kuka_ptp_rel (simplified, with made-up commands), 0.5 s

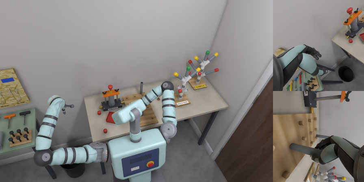R joints 125 51 -112 130 102 -123 131, 479 -195 113, 5 -69 -72, 100 6 2, 17, tips 13 25 104, 20 56 105, 5 54 105. L joints 68 126 -22 113 142 -90 53, 419 383 362, 0 0 -100, -100 0 0, 40, tips 12 -13 105, 20 -66 106, 5 -65 105. Torso joints 149. Base. Camera -509 231 1417, 65 -24 -72, -31 -95 3

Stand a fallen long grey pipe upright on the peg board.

R: PTP_REL {A1 -0.60, A2 -0.38, A3 -0.26, A4 -0.26, A5 -0.62, A6 0.15, A7 0.29}
R: GRIP(2.7)
L: PTP_REL {A1 -0.28, A2 -0.23, A3 0.35, A4 -0.09, A5 -0.10, A6 -0.18, A7 0.20}
L: GRIP(40.6)
